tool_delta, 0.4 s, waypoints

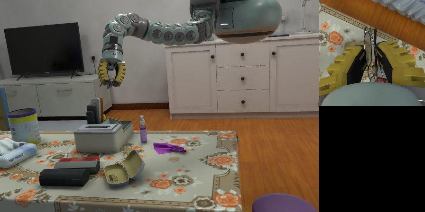R -165 144 968, -4 79 -61, -92 -26 -29, 14. Camera 487, -2 24 97, 100 7 0

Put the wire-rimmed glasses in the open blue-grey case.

R448475576500500500497
